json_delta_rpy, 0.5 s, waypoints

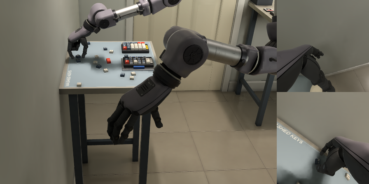R 463 -449 32, 0 0 -100, 96 -26 0, 18, tips 15 23 124, 22 69 126, 5 43 74, -11 40 66, -27 37 59. L 487 386 214, 0 0 -100, -100 0 0, 96, tips 15 12 123, 26 -105 124, 5 -106 125, -16 -106 122, -40 -102 103. Base. Camera 724 992 700, -32 -80 -51, -94 35 4

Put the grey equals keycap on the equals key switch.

{"right": {"position": {"x": -0.3, "y": 0.6, "z": -11.9}, "rotation": {"roll": -0.1, "pitch": -0.1, "yaw": -0.1}, "grip": 0.12, "thumb": {"thumb_x": 0.0, "thumb_y": 5.0, "thumb_z": 0.0}, "index": {"index_x": -1.0, "index_y": -6.0, "index_z": 0.0}, "middle": {"middle_x": 0.0, "middle_y": 0.0, "middle_z": 0.1}, "ring": {"ring_x": -0.2, "ring_y": -0.1, "ring_z": -0.5}, "little": {"little_x": 0.0, "little_y": 0.0, "little_z": 0.1}}, "left": {"position": {"x": 0.0, "y": 0.1, "z": 0.0}}, "base": {"forward": -0.1, "left": -0.1, "turn_left": 0.0}}
